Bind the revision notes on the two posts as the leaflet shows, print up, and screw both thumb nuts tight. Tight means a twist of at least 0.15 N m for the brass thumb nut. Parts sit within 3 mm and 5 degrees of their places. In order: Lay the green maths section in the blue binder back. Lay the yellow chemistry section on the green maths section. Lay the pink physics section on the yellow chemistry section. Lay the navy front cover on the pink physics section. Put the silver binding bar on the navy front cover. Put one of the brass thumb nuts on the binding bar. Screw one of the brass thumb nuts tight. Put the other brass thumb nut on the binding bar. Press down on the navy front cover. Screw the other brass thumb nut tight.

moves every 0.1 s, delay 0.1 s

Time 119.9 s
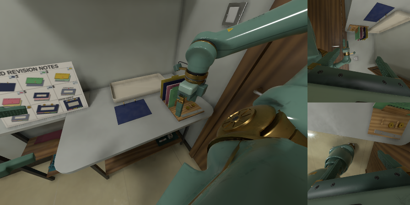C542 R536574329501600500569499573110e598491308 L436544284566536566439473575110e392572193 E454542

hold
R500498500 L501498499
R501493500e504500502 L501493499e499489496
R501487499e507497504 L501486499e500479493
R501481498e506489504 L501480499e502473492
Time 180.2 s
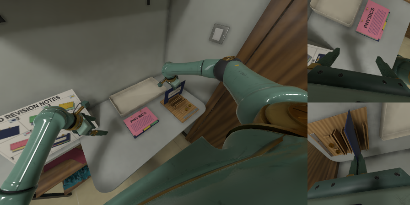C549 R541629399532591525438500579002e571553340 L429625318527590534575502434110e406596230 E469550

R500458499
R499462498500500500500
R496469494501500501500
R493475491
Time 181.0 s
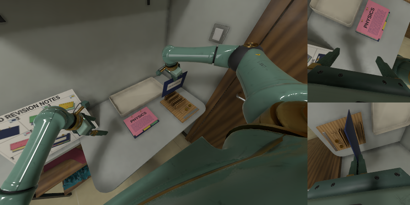C549 R536606393526592528441492581002e580542339 L429625318527590534575502434110e406596230 E469550

R484498482508515516500
R483501481508517519500
R482502480508521523500
R483503479508524527500
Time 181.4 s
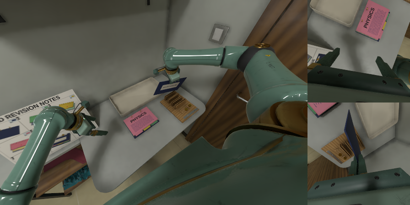C549 R529606386510593535466470589002e586541337 L429625318527590534575502434110e406596230 E469550

R483505479506526529500
R482506479504526530500
R482508479502526530500
R483509479500525531500
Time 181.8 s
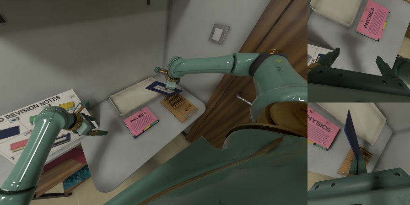C549 R521608377486589544517459589002e594544332 L429625318527590534575502434110e406596230 E469550

R483510479498524532500
R483511478496524532500
R483513478494523532500
R483514479492521533500
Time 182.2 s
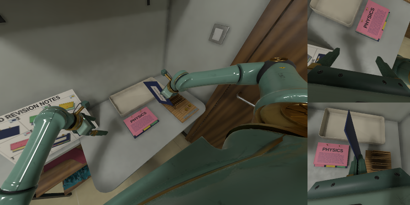C549 R514612368464579550563481575002e600548327 L429625318527590534575502434110e406596230 E469550

R485516479490520534500e507513491
R485518478488519534500
R485519478486517534500
R485521478485516534500
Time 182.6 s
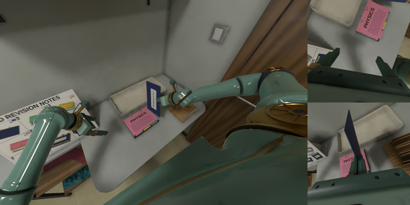C549 R507619359443564552580528553002e603554324 L429625318527590534575502434110e406596230 E469550

R486523479483514533500
R487523480482512532500e500534483
R490520483484509527500e499530483
R492516486487506521500e501531477
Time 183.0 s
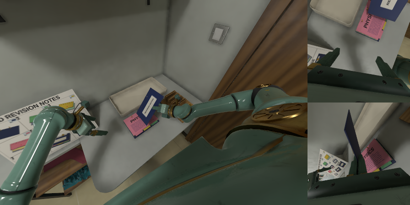C549 R501628351427546550563573525002e603567318 L429625318527590534575502434110e406596230 E469550

R492514488489505518500e503541461
R493516488489505518500e501553441
R494520487487505520500e491563419
R495524486485505520500
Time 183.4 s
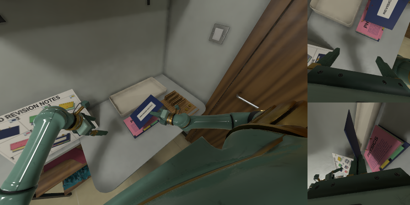C549 R496634345418533548541591507002e604584302 L429625318527590534575502434110e406596230 E469550

R496526486486504517500e462551415
R494524486489503514500e460533439
R493519488493502512500e466520463
R494515491495501508500e475512479
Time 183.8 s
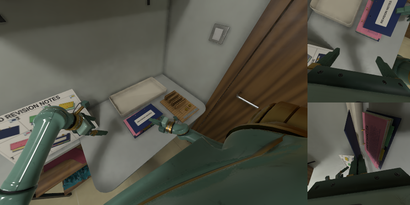C549 R494644340414521546518598488002e591605269 L429625318527590534575502434110e406596230 E469550

R496510494497500504500e485507490
R497506497e493503496
Re497501500
hold
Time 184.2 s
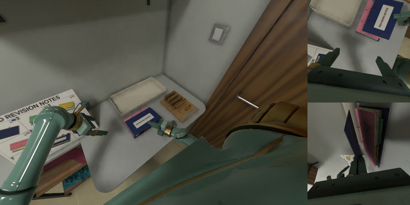C549 R492649338413518546512598485002e584608262 L429625318527590534575502434110e406596230 E469550

hold
R501499499500500501500
hold
R500500500
hold
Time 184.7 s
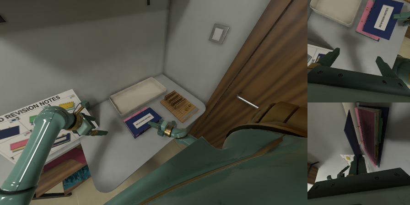C549 R492649338413517546512598485002e583609262 L429625318527590534575502434110e406596230 E469550

hold
R495500507501499500500
R489500514
R488501516500499500500
